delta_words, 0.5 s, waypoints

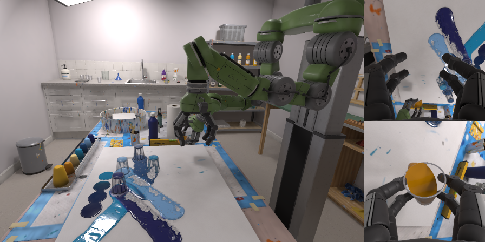R 28 412 968, -49 84 21, -48 -47 75, 45, tips 18 -30 146, 18 31 146, -18 30 146, -18 -28 146. L 47 243 570, 1 100 0, -99 1 -16, 63, tips 19 39 146, 18 -39 146, -18 -39 146, -18 39 146. Base. Camera 559, 1 31 95, 100 -3 0

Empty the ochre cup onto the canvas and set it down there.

R left 14 down 1 away 3 tipaway 13 ccw 18 tipright 2 close 14t500510498i500485497m500486497r500512497 L right 0 tipaway 0 open 1t500500500i500500500m500501500r500500500 B500500500
